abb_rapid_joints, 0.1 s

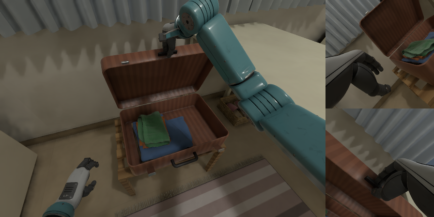R joints 91 19 -34 85 25 -84 28, 782 -165 854, 29 2 -96, 95 7 29, 15, tips 15 32 124, 21 62 125, 4 62 125. L joints -1 29 -20 134 -20 -39 38, 492 178 583, 49 -9 -87, -85 17 -50, 42, tips 15 -18 124, 21 -75 126, 4 -75 126. Torso joints 46. Base. Head -14 47. Camera 281 -19 1090, 66 -17 -73, -24 -97 0
T_ROB_R: MoveAbsJ [90.8,18.6,-34.4,85.0,25.0,-83.6,27.9], vmax, fine, tool0;
T_ROB_R: g_MoveTo 15.1;
T_ROB_R: Set_thumb [15.1,31.8,124.2];
T_ROB_R: Set_index [20.7,61.7,125.4];
T_ROB_R: Set_middle [4.2,62.0,124.8];
T_ROB_L: MoveAbsJ [-1.3,29.3,-20.1,134.4,-19.8,-39.0,38.3], vmax, fine, tool0;
T_ROB_L: g_MoveTo 41.7;
T_ROB_L: Set_thumb [15.0,-18.4,124.5];
T_ROB_L: Set_index [20.8,-74.6,125.8];
T_ROB_L: Set_middle [4.0,-75.5,125.7];
Set_torso [46.2];
Set_base [0.0,0.0,0.0];
Set_head [-14.0,46.9];

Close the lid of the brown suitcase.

T_ROB_R: MoveAbsJ [90.8,18.6,-34.4,84.9,25.1,-83.6,27.9], vmax, fine, tool0;
T_ROB_R: g_MoveTo 10.8;
T_ROB_R: Set_thumb [15.1,35.8,124.2];
T_ROB_R: Set_index [20.7,57.7,125.4];
T_ROB_R: Set_middle [4.1,59.0,124.8];
T_ROB_L: MoveAbsJ [-1.3,29.3,-20.2,134.4,-19.8,-39.0,38.3], vmax, fine, tool0;
T_ROB_L: g_MoveTo 41.8;
T_ROB_L: Set_thumb [14.9,-18.7,124.4];
T_ROB_L: Set_middle [4.0,-76.2,125.7];
Set_head [-14.0,47.0];
